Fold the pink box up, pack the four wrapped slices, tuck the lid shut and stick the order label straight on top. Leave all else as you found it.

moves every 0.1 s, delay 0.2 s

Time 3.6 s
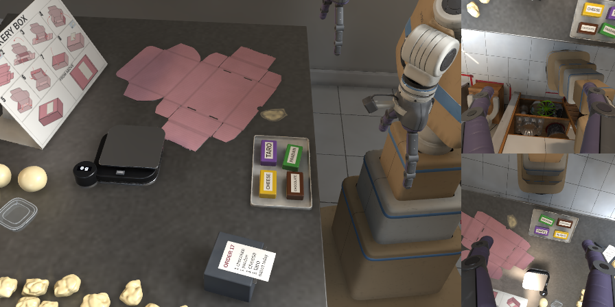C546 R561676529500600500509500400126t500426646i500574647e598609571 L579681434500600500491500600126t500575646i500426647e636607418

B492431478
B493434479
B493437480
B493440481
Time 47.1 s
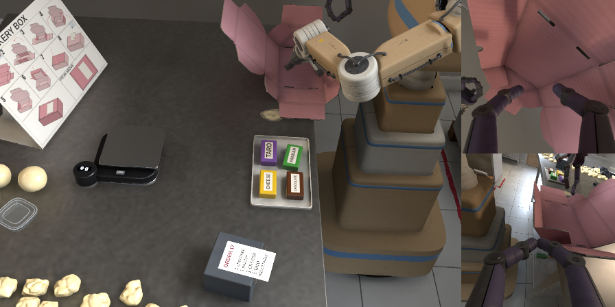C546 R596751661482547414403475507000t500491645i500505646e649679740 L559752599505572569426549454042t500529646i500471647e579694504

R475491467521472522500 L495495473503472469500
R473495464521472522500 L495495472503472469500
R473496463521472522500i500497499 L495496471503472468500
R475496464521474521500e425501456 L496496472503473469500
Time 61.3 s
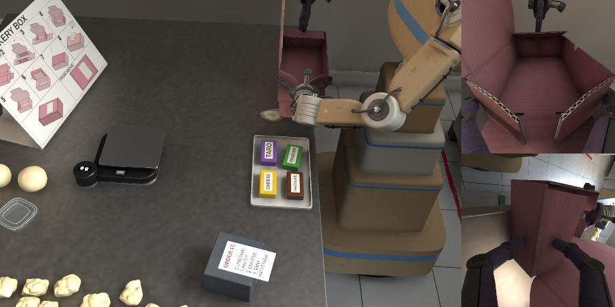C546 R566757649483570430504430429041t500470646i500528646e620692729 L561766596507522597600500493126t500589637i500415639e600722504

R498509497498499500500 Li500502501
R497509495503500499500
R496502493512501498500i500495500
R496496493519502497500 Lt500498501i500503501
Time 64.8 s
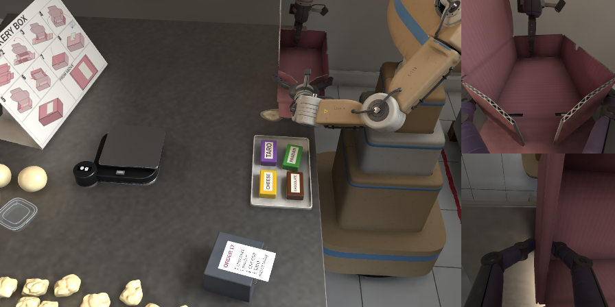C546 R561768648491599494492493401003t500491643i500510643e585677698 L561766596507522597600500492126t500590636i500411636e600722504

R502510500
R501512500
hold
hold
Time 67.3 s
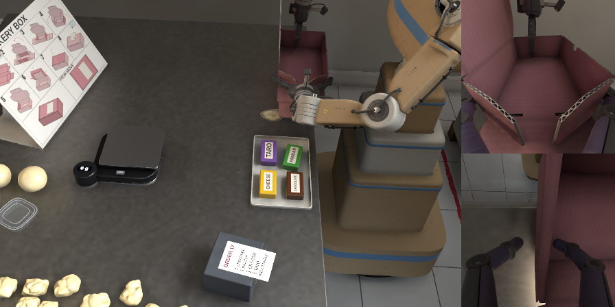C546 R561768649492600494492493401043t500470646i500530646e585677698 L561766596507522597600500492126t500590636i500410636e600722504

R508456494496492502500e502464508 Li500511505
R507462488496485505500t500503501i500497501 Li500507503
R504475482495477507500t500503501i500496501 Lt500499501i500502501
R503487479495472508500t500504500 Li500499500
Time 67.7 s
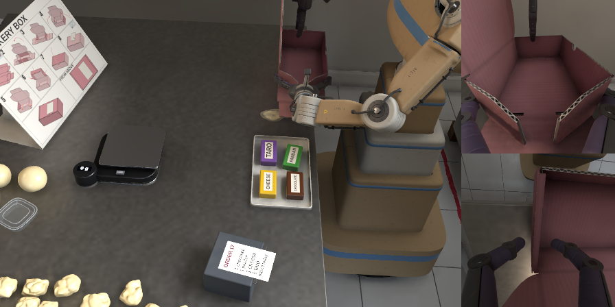C546 R563754647491599490497489401036t500473645i500526646e586667701 L561766596507522597600500493126t500586638i500416639e600722504

R502492476495470509500t500505500i500495500 Lt500501500i500498499
R502493473494470510500t500502499i500497499 Lt500499501
R502495468494470510500t500506498i500491497 Lt500495503i500507503
R501497465494470509500t500504500i500495500 Lt500490505i500516507
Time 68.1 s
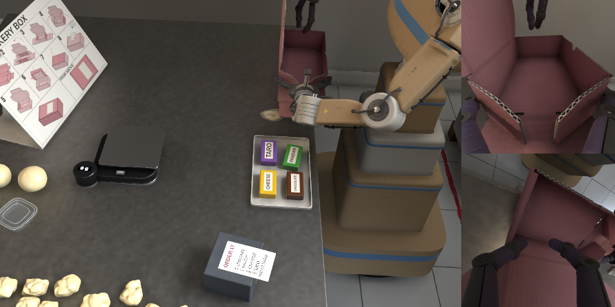C546 R563747638486597479535485408028t500478646i500522647e587664702 L561766596507522597600500492126t500587638i500415639e600722504

R499498458494470510500t500503501e492505483 Lt500490504i500517507
R498500452494470510500t500502501i500499501 Lt500490505i500516507
R498501450494470510500i500497499 Lt500491504
R498501450494471510500t500506498i500491497 Li500515506
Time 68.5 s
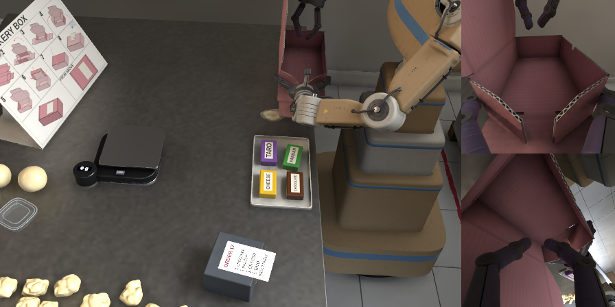C546 R563746623485592464574486434017t500482645i500516646e585666698 L561766596507522597600500492126t500583640i500419641e600722504

R498502450495472510500t500501499i500498499
R498505450495475508500t500505498i500493498
R498512450496482506500t500500501i500500501
R498520454498490504500t500505499i500493498e497514455
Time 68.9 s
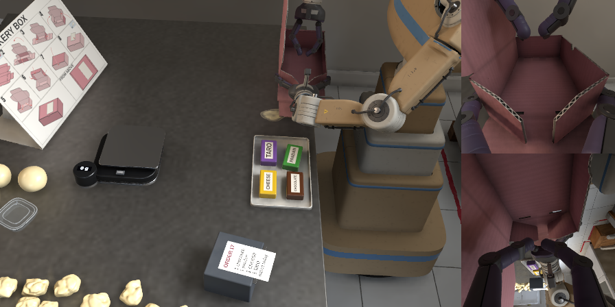C546 R561747600491587452596495473008t500486645i500511645e580670685 L561766596507522597600500493126t500583640i500419641e600722504

R499531469501496502500t500497502i500504502
R500538488504500500500t500498501i500505502
R502530508511501499500
R503518522519501499500
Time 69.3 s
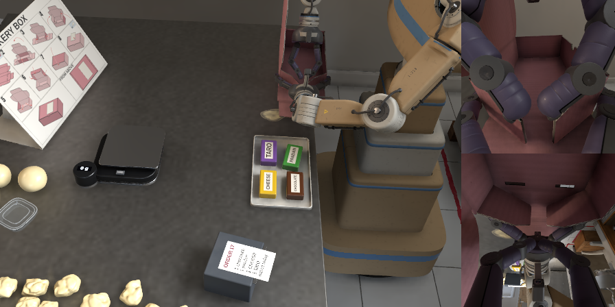C546 R560756581496586448600500492003t500489645i500508644e578676667 L561766596507522597600500493126t500583640i500419641e600722504

R503512526523501499500
R502512525522500499500
R502514519516500499500
R502516511508501500500t500499500
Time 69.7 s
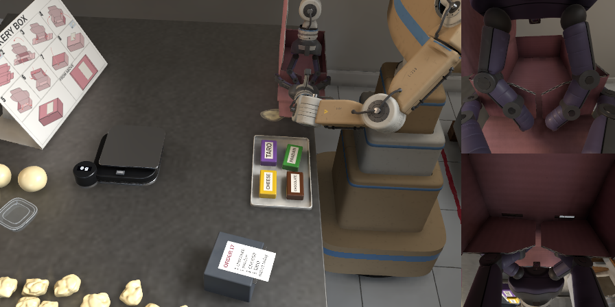C546 R561766588498595470600499491011t500486646i500514646e579676655 L561766596507522597600500493126t500583640i500419641e600722504

R501510505
Rt500499501
R501507505t500501500i500497499
Rt500505498i500490497
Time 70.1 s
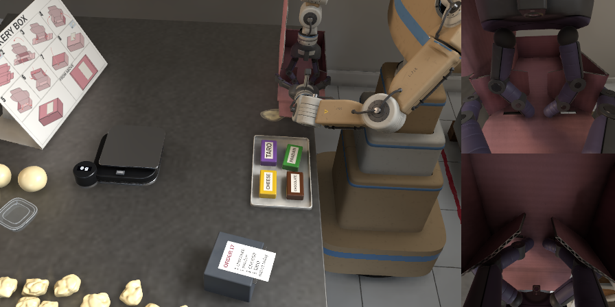C546 R561770592498599484600500491011t500486645i500514646e581676648 L561766596507522597600500493126t500583640i500419641e599722504

Rt500510496i500483493 Lt500493503i500511504
Rt500510496i500484493 Lt500498501i500504502
R504505503t500507498i500491496 Lt500501499i500499499
Rt500503500i500496499 Lt500503498i500497498
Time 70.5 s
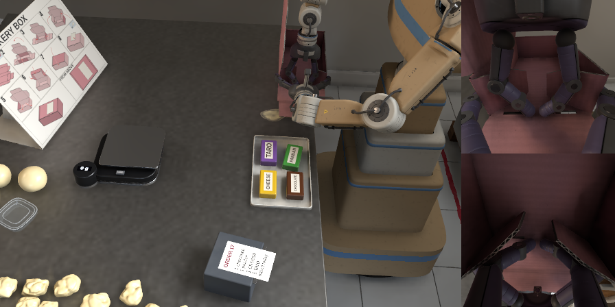C546 R560771593498599485600501491000t500490643i500507643e581676648 L561766596507522597600500492126t500583640i500419641e599722504

Rt500501501i500499500 Lt500505497i500495497
Rt500500502i500501501 Lt500515488i500482490
Rt500498502i500502501 Lt500514489
Rt500497502i500503502 Lt500510492
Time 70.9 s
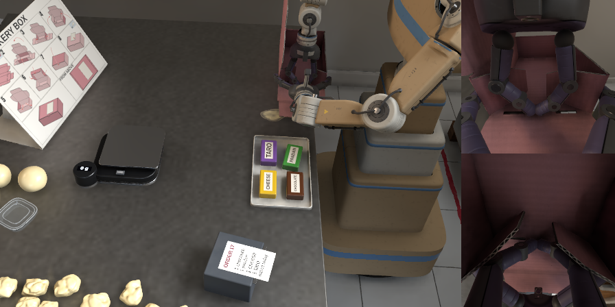C546 R560771593497599485600501491000t500492642i500505643e581676648 L561766596507522597600500493126t500586638i500416639e600722504

Ri500504502
Rt500496502i500505502
L501497498
Rt500496503i500506503 L500492479500501500500
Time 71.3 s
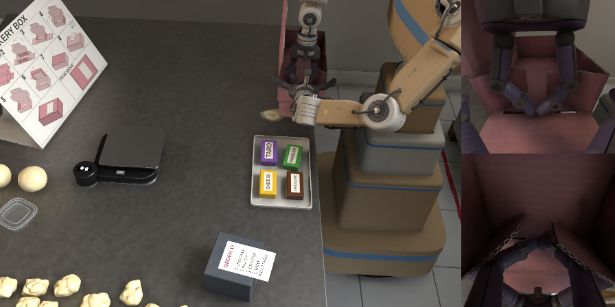C546 R560771593498599485600501491000t500491643i500506644e581676648 L561766596507522597600500492126t500600627i500399630e600722504

L502487461
L516489458501501500500t500496503i500505504
Rt500495503 L533496468502501500500t500495504i500504502e526497467
L544501477502501500500i500504502
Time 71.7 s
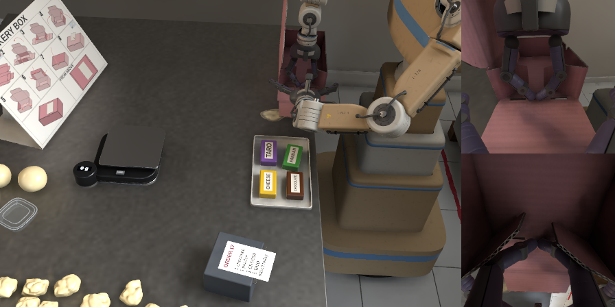C546 R560771593498599485600501491000t500491643i500507644e581676648 L562763584508522597600500492126t500600627i500399630e601720498

Ri500506502 L550503481503501500500t500496504i500503501
L551505484503500500500t500497503i500505502
L549507487503500499500t500497502i500507504
L549512493504499499500t500496503i500504503
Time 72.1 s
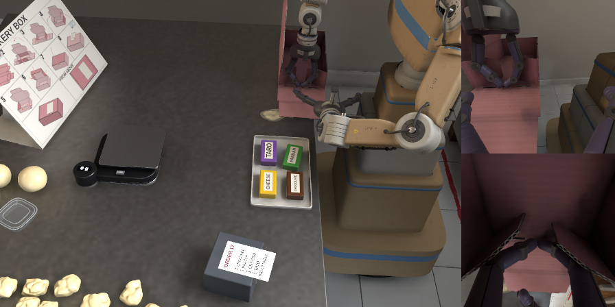C546 R560771593498599485600501491000t500491643i500507644e581676648 L581764574509519598600500491126t500594632i500405633e615720484

L549518499505498500500t500494504i500508505
L539526504504498500500t500487507i500520509
L525532508504499500500t500497503i500505504
L499526512t500499502i500501502
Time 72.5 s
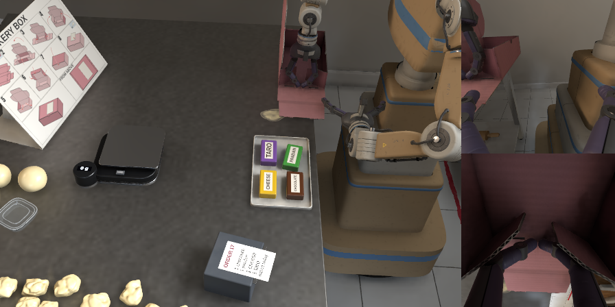C546 R560771593498599485600501491001t500491643i500508644e581676648 L603773571506513599600500494126t500587637i500415639e632722479

L478514513t500502500i500497500
L475495507498500500500t500497502i500501501
L481478502496500500500t500495502i500507503
L490466504492500500500t500487506i500521508
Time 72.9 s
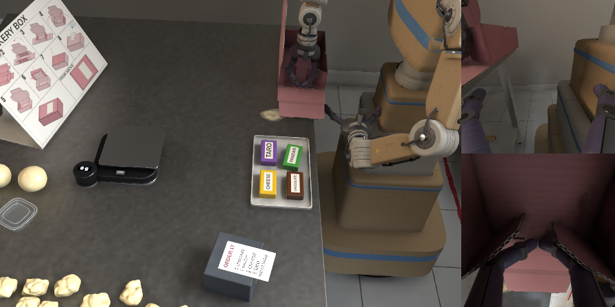C546 R560771593498599485600501491001t500491643i500508644e581676648 L599780575506510599600500494126t500586639i500417641e627726487

L495462510489500500500t500496503i500504503e508485479
L497464520488500501500t500500501i500501501
L498470526490500501500t500502500i500500501
L497481519494500502500t500498502
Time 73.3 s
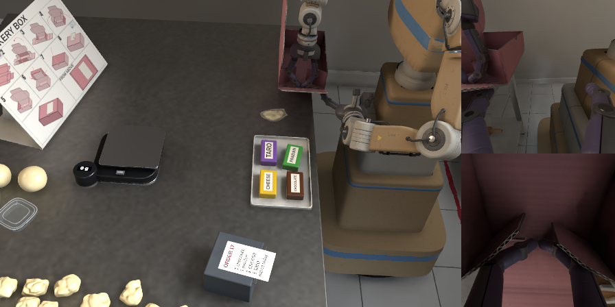C546 R561771593498599485600501491001t500491643i500508644e581676648 L594766579506526596600499494126t500578644i500426646e628721480

L497493505t500494503i500505501
L495506489501501501500t500492502i500504501
L493517476502501500500t500490503i500511504
L492521471503501500500t500482505i500526506
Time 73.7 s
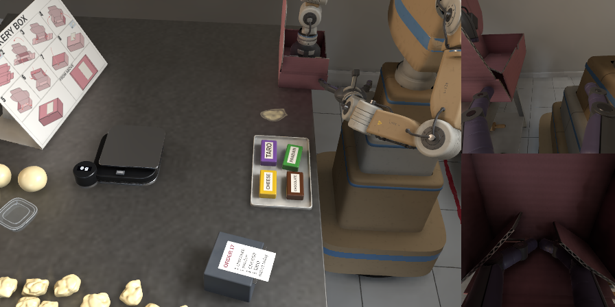C546 R561771594498599485600501491001t500491643i500509644e581676648 L593762583505531595600500495126t500575646i500427646e627721480

L492520472503500500500t500472504i500543504
L495512482t500470503i500546500
Lt500478499i500534496
Lt500522495i500467495
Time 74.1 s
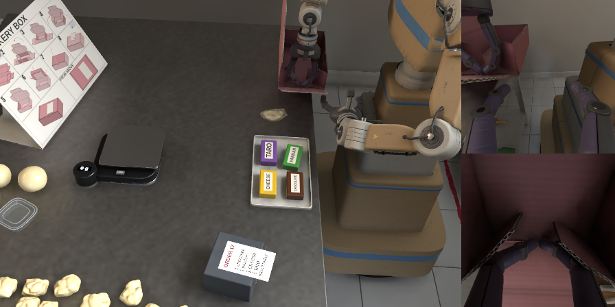C546 R561771594498599485600501491001t500491643i500509644e581676648 L589770571505527596600500495077t500551651i500458652e626719479

hold
hold
Lt500510498
hold
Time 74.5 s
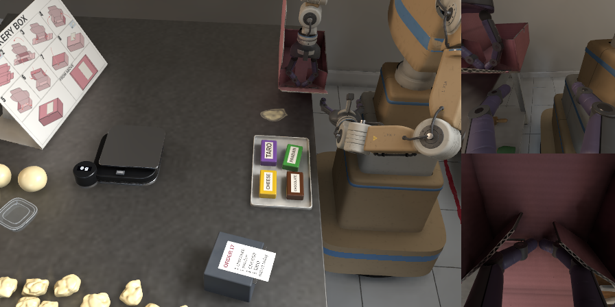C546 R561771594498599485600501491001t500491643i500509644e581676648 L589771570505527596600500495104t500563647i500443650e625719479

L501500502t500502500i500498499
hold
Lt500499500
hold
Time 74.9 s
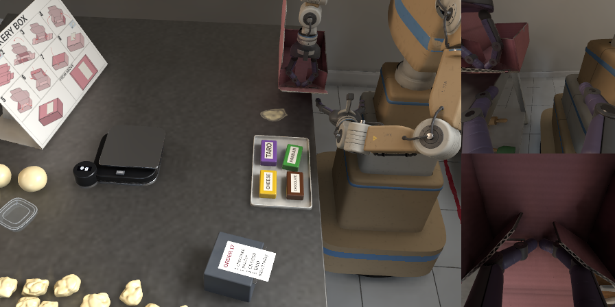C546 R561771594498599486600501491001t500491643i500509644e581676648 L589771571505527596600500494120t500569646i500433647e625719479

hold
R503486494499499499500 L496498500500500501500t500497500i500504501
R503466489498499499500t500493503i500506503 L491498500499500502500t500490502i500515503
R502453493498502500500t500495501i500506501 L490498500499499502500t500496500i500504500
R502454504498506499500t500495500i500506501 L491498501t500498499i500502499
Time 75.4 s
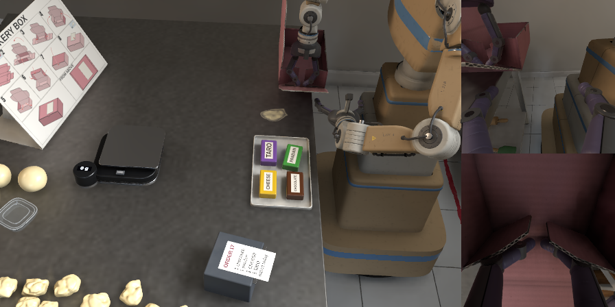C546 R561767592499599485600500492008t500487646i500512645e581675647 L587771570505527596600501495116t500567646i500434647e625720479

R502465520498515498500 L491498501499499501500t500501499i500499498
R503480534499523497500t500497500i500504500e493489536 L490498500499499502500t500499499i500501499
R503489541500528497500 L490498500t500497500i500503500
R503492541500529496500t500498500i500503500 L490498500t500495500i500504500
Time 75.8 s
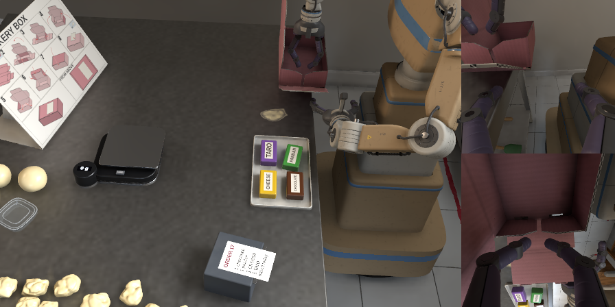C546 R561751596497598483597499476019t500482646i500517647e579665654 L583771570503529596600502496106t500563646i500440647e623720480

R503494541500529496500e500498537 L490498500499499502500t500495500i500504500
R503494541500528497500t500498500e502492536 L490498500i500504500
R503495541500528497500e504494535 L491498499499499502500t500498500i500504500
R502497543500529496500 L490498500t500493500i500504500
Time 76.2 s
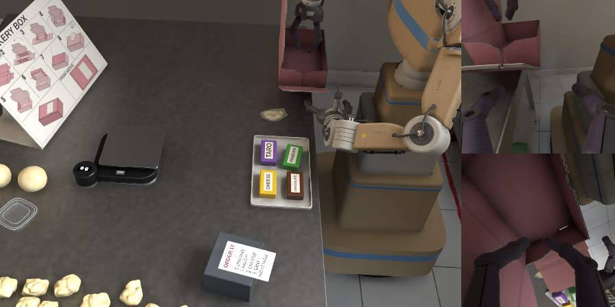C546 R562747615494599484575494434024t500479646i500520647e579662676 L577770570502529596600505497096t500557646i500444647e620719481

R502501543500529496500 L490499500500499502500t500498500i500504500
R502502543500529496500t500499500i500501500 L489498500t500492500i500504500
R502503543500529497500e511494532 L490497500499499502500t500499500i500504500
R502503542500529497500e512493531 L491498500t500493500i500504500
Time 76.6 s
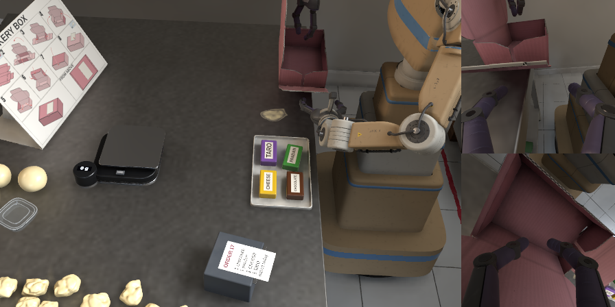C546 R563747634493599487539491408026t500478646i500521647e582663692 L572770570500530596600507498087t500552646i500449647e617719483

R501502544500529497500e514499531 L491498500499499502500t500494500i500505500e492500502
R502503540500526497500 L492498500t500498500i500505500e493502501
R502501525500517498500 L494498500t500499500i500505500
L498498500
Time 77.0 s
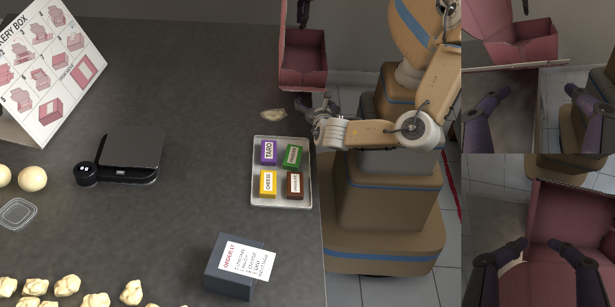C546 R563749650492599489502489401027t500478646i500521647e587661702 L569770569498531595600509499076t500546646i500453647e615718483

Lt500498500
R501499499 Lt500501500i500503500
Lt500494500i500512499
Lt500498500i500500499
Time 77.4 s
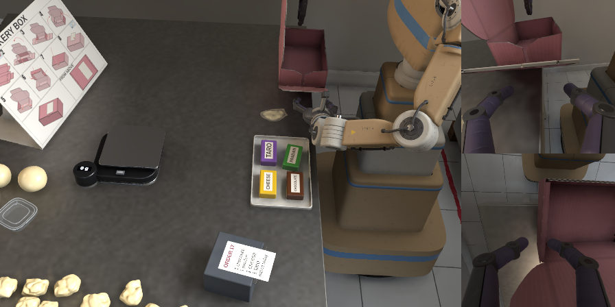C546 R564749654492599490492489401027t500478646i500521647e590662707 L567770569498531595600510499072t500545646i500457647e614718484

R500507497t500501500i500499500 Lt500492499i500510499
R499521491500499500500 Lt500492500i500505501
R499532490t500502499i500496499 Lt500488500i500505501
R500538494t500506498i500491497 Lt500495500i500504500
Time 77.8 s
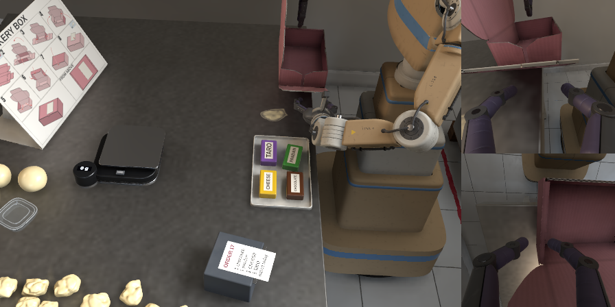C546 R563752653492599490493489401027t500478646i500521647e589663706 L567770569498531595600510499060t500540646i500463646e614718484

R501531499t500501500i500499500 Lt500495500i500504500
R501514501i500502501 Lt500493499i500512498
Lt500483496i500524493
Lt500496499i500506499
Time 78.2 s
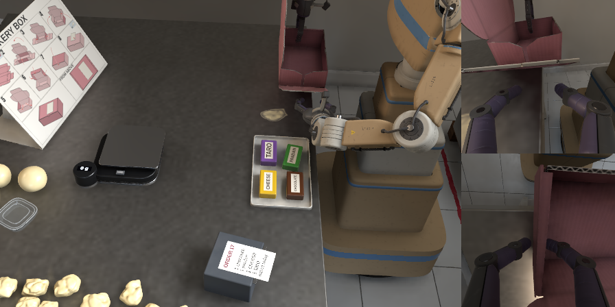C546 R563766651493599490493490401018t500481645i500516645e587673702 L567770569498531595600509499046t500532646i500469647e614718484

Rt500504500i500495500 Lt500504501i500493502
Ri500495500 Li500487504
Rt500504500i500495500
Rt500504500i500495500
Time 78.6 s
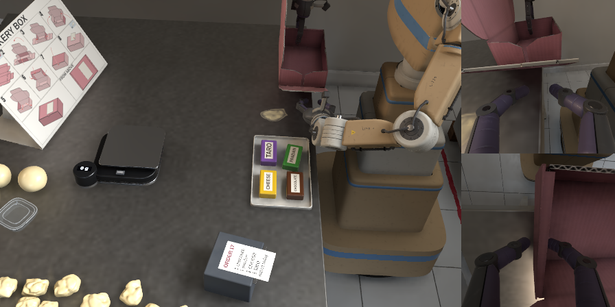C546 R563766651492599490493490401019t500482646i500518647e587673702 L567770569498531595600510499033t500526645i500477646e614718484

Rt500504500i500495500
Rt500504500i500495500
Rt500504500i500495500
Rt500501500i500498499
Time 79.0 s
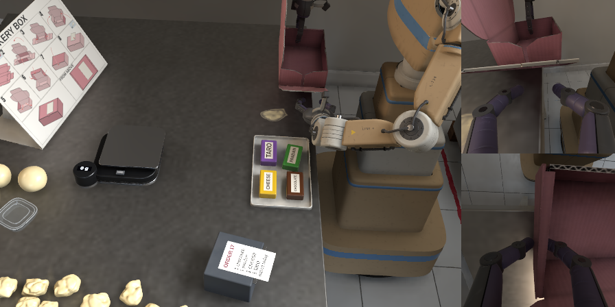C546 R563766651492599490493490401009t500487646i500512647e587673702 L567770569498531595600510499041t500529646i500472647e614718484

Rt500510495i500484492
Rt500519489i500470482
Rt500526485i500463475
Rt500524486
hold
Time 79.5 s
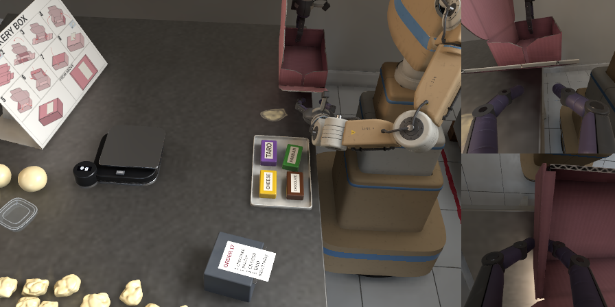C546 R563766651492599490493490401004t500489645i500510646e587673702 L567770569498531595600510499041t500529646i500472647e614718484

hold
Rt500523487 L495496497499502508500
L489493495498504517500
L491492500498507523500
L497492506497509526500
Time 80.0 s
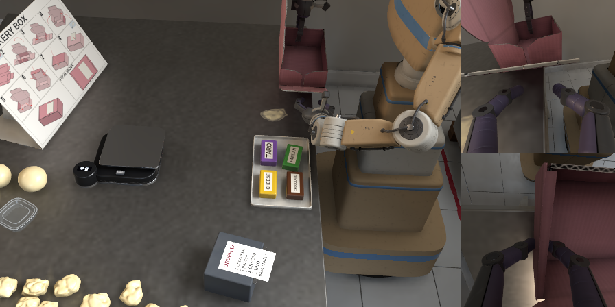C546 R563766651492599490493490401003t500490644i500509646e587673702 L566769568497531595598517497041t500529646i500472647e613718483

L499491509496509527500
L499491510496510527500
L499491510496510527500
L499490511496511527500
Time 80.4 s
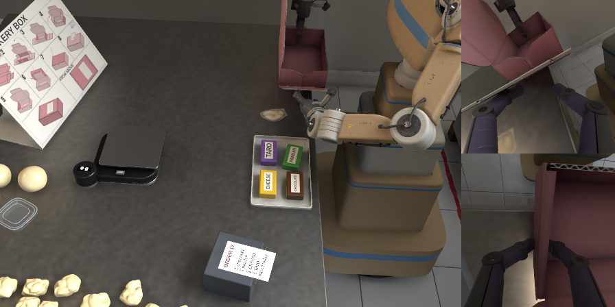C546 R563766651492599490493490401003t500490644i500509646e587673702 L563766571497535594580557481041t500529646i500472647e610715482

L499489511496511526500i500499500
L498488512495511527500
L498489514495511527500
L498489517494512525500
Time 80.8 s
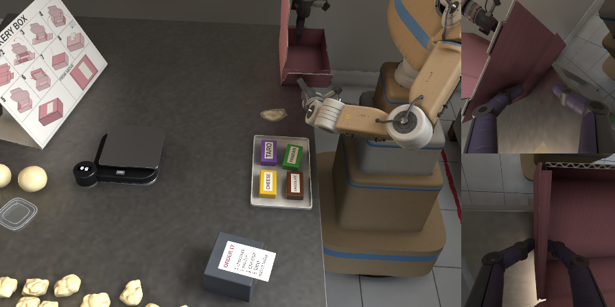C546 R563766651492599490493490401003t500490645i500509646e587673702 L562762576497539592547582466041t500529646i500471647e608713482

L498489521493512525500
L500490525493513525500
L502493529492513524500
L503495532489512521500i500498500
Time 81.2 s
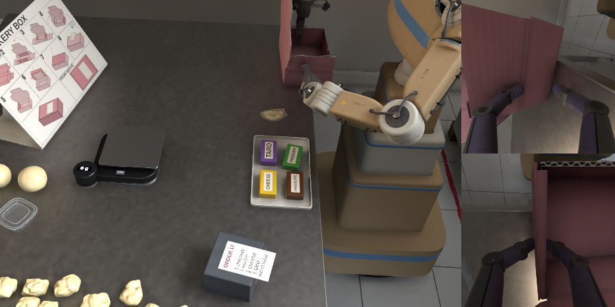C546 R563766651492599490493490401003t500490645i500509646e587673702 L561759583497546589513588455041t500529646i500472647e604711484

L501496526482506511500
Ri500467478 L499497521476501504500i500489503
L499500514482498501500i500485506
Rt500527485i500470479 Li500480508
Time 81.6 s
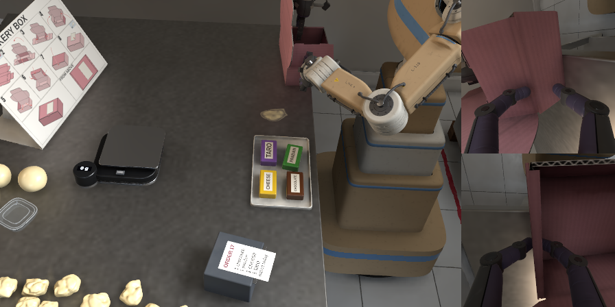C546 R563766652493599491493491401003t500487645i500506645e587673703 L561757593496562578484577438030t500529646i500483641e595709491

Li500476509
Li500473509
Li500486503
Rt500526486i500467478 Li500494501
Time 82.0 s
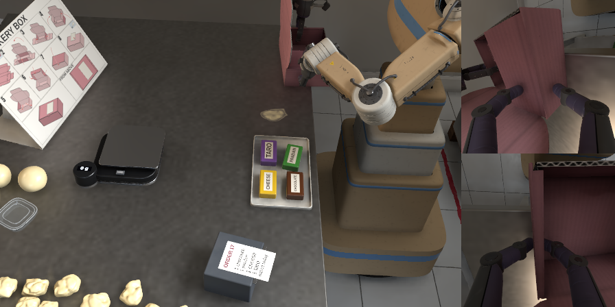C546 R563766651492599490493490401003t500488645i500507645e587673702 L561757595495570571484570430046t500529646i500466648e589707497

Li500499500
Lt500496499i500496498
L502500500t500485496i500518496
L509505501501496500500t500475491i500536489
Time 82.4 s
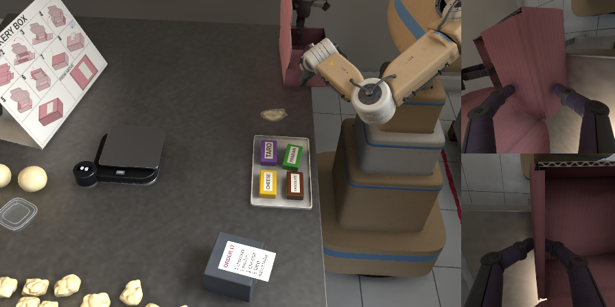C546 R563766651492599490493490401003t500489645i500508646e587673702 L561757595495570571485570430055t500529646i500457649e589707497

L516509503502493500500t500481493i500532492
L513505505495493499500t500482495i500521494
R501498497 L505498508486495498500t500489499i500507499
L498496510480497498500t500494501i500499501
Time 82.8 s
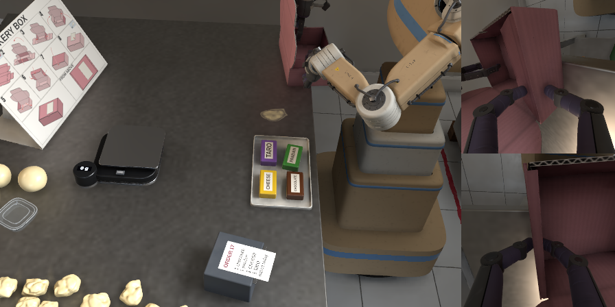C546 R563766652493599491493490401003t500488645i500507646e587673702 L564760595489572569491568427021t500516642i500478643e591710497

L496496510479498498500t500497501i500494502e464473549
L496498510478498498500e465465553
L497500509478497498500e471460556
L497504508478497499500t500496499i500498501e480462558
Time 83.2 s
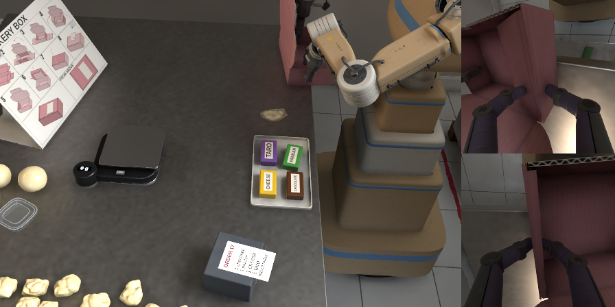C546 R563766652493599491493491401003t500488645i500507645e587673702 L563759597489587547495547412027t500518645i500474645e581703509

L497509508478498499500t500496499i500497501e488464562
L497517505480498498500t500496499i500497501e497475559
L497522502483498499500t500494498i500501500e504486551
L499517500489498499500t500490497i500509499e505493535
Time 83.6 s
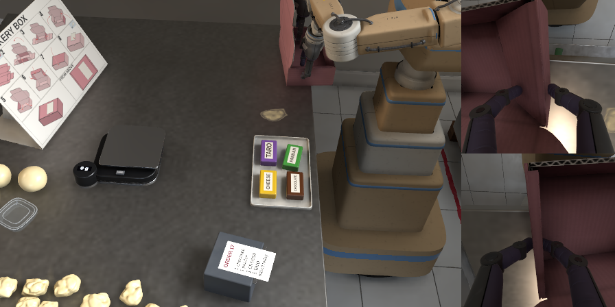C546 R563766652492599491493490401003t500488645i500507645e587673702 L561763599490599513499513401037t500521646i500468646e572684538

L500506499t500489497i500511498e502495514
L501501499t500489497i500511498
Lt500489496i500510498
L502500500t500488496
